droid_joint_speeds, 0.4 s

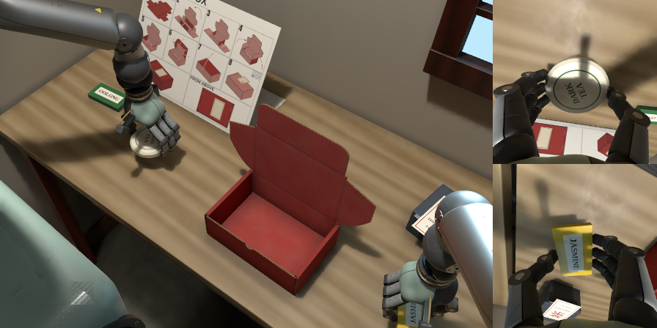R joints 96 47 -121 91 -62 2 16, 549 -328 91, 3 0 -100, -46 89 -1, 50, tips 0 -34 145, 23 33 147, 0 33 147, -23 33 147. L joints 94 51 -122 89 -60 2 50, 539 362 68, 2 -1 -100, -18 98 -1, 93, tips 0 59 145, 23 -48 146, 0 -52 146, -23 -48 147. Torso joints 822. Base. Camera 66 -349 990, 47 41 -78, 65 -76 -1

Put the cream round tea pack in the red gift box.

[0.10, -0.05, 0.30, 0.60, -0.31, -0.17, 1.21, 0.72, 0.000, 0.000, 0.000, 0.000, 0.000, 0.000, 0.000, 0.000, 0.000, 0.000, 0.000, 0.000, 0.12, -0.36, 0.19, 0.48, -0.22, -0.14, 0.62, 0.38, 0.000, 0.000, 0.000, 0.000, 0.000, 0.000, 0.000, 0.000, 0.000, 0.000, 0.000, 0.000, -0.003, 0.000, 0.000, 0.000]
